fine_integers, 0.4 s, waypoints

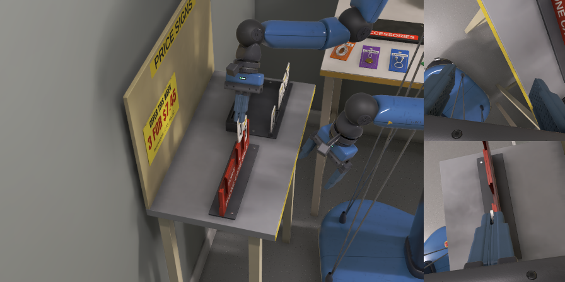R 523 88 182, 13 54 -83, 97 -23 0, 2. L 322 225 130, 38 -2 -93, 60 -76 26, 94. Base. Camera 466 1259 1246, 8 -71 -70, -100 -7 -5
52336,8817,18167,-21129,-16792,-6449,223,32157,22517,13034,27630,10190,5333,9400,0,0,0

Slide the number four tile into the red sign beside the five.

52248,8908,14352,-21136,-16789,-6450,23,32162,22517,13030,27631,10191,5332,9400,-2,-10,-1
